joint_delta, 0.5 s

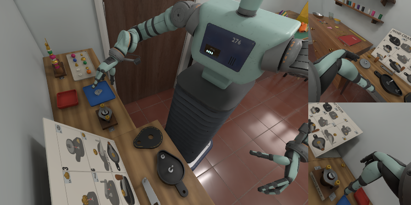R joints 16 56 -11 131 46 -73 62, 483 -267 163, 42 6 -91, 90 13 42, 60, tips 13 -11 103, 13 87 104, 5 37 62. L joints -51 83 19 144 1 -31 172, 340 323 154, 54 -71 -45, -72 -67 19, 81, tips 13 10 103, 18 -89 104, 3 -89 105. Torso joints 274. Base. Camera 682 184 601, -50 -42 -76, -71 70 8

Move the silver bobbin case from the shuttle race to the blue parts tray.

R582523434394622512414470t500513494i500483488m500500500 B500500500
